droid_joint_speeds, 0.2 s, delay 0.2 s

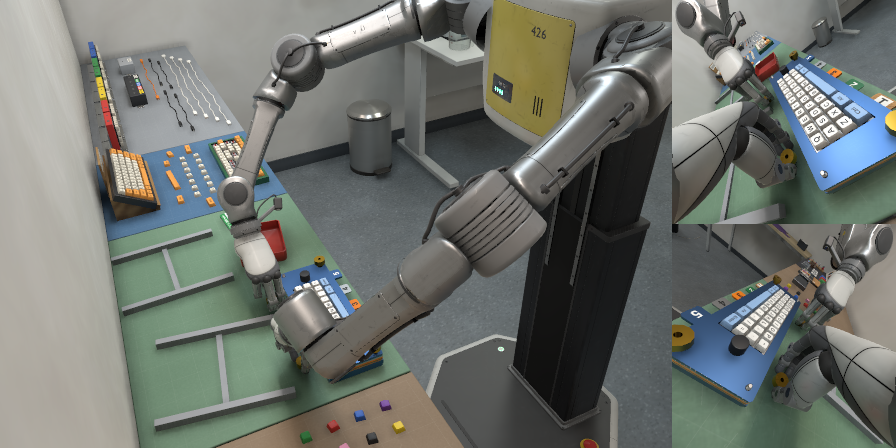R joints 68 39 -108 62 -25 36 82, 637 -110 22, 0 0 -100, 0 100 0, 21, tips 15 31 134, 26 67 135, 7 68 135, -11 47 60. L joints 74 35 -120 65 -8 30 74, 639 83 23, 0 0 -100, 0 100 0, 20, tips 15 -30 134, 26 -66 136, 6 -66 136, -11 -47 60. Torso joints 845. Base. Camera 826 830 854, -29 -77 -57, -92 39 -7

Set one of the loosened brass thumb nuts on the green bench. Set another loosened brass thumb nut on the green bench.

[0.21, 0.26, -0.11, 0.54, -0.05, -0.51, 0.60, 0.66, -0.003, -0.017, 0.000, 0.000, 0.023, 0.000, 0.000, 0.015, 0.000, 0.000, -0.013, 0.031, 0.21, 0.00, -0.05, -0.08, -0.13, 0.56, -0.24, 0.63, -0.003, 0.026, 0.000, 0.000, -0.034, 0.000, 0.000, -0.035, -0.001, 0.000, 0.011, 0.027, 0.000, 0.000, 0.000, 0.00]
